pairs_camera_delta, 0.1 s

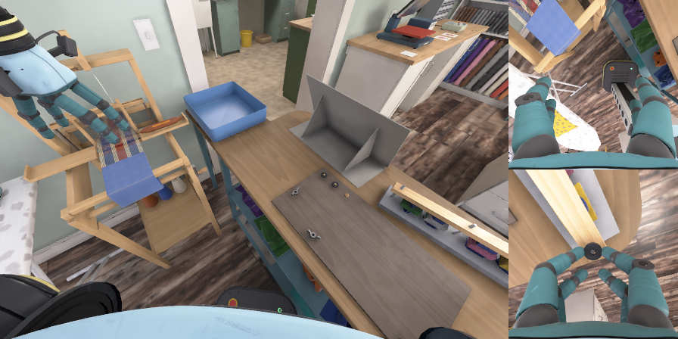R 758 269 396, 0 62 78, 97 -21 16, 21, tips 19 -19 131, 19 19 131, -19 15 130, -19 -16 130. L -324 -78 338, 0 62 78, 99 8 -7, 112, tips 19 66 131, 19 -66 131, -19 -66 131, -19 66 131. Base. Camera 579, 0 -62 -78

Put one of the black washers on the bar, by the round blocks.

R: position x=+0 y=+3 z=+4 grip=-15 thumb thumb_x=+0 thumb_y=+3 thumb_z=-1 index index_x=+0 index_y=-3 index_z=-1 middle middle_x=+0 middle_y=+1 middle_z=+0 ring ring_x=+0 ring_y=+0 ring_z=+0 | L: position x=+0 y=+0 z=+0 | base forward=+0 left=+0 turn_left=+0.0
